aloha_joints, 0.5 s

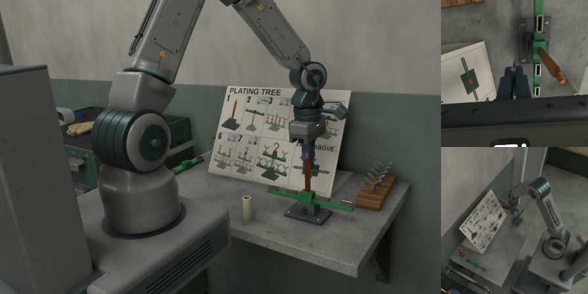R joints 0 30 -26 118 21 37 50, 467 -156 115, -1 0 -100, -100 -1 1, 4. Torso joints 586. Base. Camera -352 -545 477, 73 60 -32, 61 -79 -8
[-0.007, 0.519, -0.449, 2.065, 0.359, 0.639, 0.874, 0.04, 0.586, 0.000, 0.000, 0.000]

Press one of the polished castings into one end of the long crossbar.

[-0.216, 0.376, -0.489, 2.263, 0.307, 0.578, 1.063, 0.00, 0.586, 0.000, 0.000, 0.000]
